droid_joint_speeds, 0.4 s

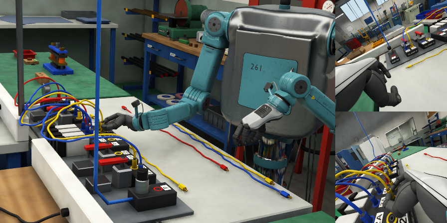R joints 8 10 -4 90 -61 -88 162, 437 -478 65, 67 -63 -39, -68 -73 0, 1, tips 20 35 107, 19 58 107, 6 45 63. L joints 32 22 -28 115 35 -85 29, 468 99 151, -8 -24 -97, -95 31 0, 16, tips 17 -25 107, 17 -69 108, 7 -43 74. Torso joints 385. Base. Camera 1733 658 633, -80 -53 -28, -56 82 6

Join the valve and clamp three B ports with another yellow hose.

[0.01, 0.00, 0.00, -0.03, 0.00, 0.01, 0.02, 1.00, -0.002, 0.003, -0.002, 0.000, 0.000, 0.000, 0.000, 0.000, 0.000, 0.00, 0.00, 0.00, -0.01, 0.00, 0.00, 0.00, 0.84, 0.000, 0.000, 0.000, 0.000, 0.000, 0.000, 0.000, 0.000, 0.000, 0.000, 0.000, 0.000, 0.000]
